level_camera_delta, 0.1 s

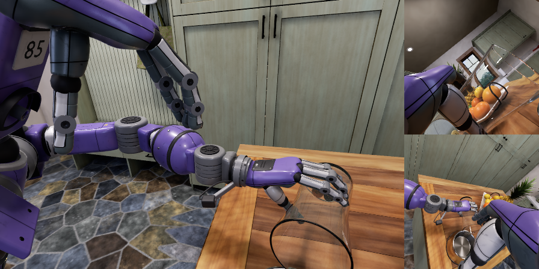R -79 83 208, 0 100 0, 89 0 45, 96, tips 15 -12 123, 21 106 124, 4 106 125, -13 107 122. L 189 307 313, 74 61 -28, -51 79 35, 81, tips 16 6 125, 20 -90 126, 3 -90 126, -12 -89 122. Camera 441, -3 42 90, 100 7 0

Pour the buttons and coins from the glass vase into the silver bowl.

R499500500 L493495494513503492485t498454499i500529497m500515497r500507500
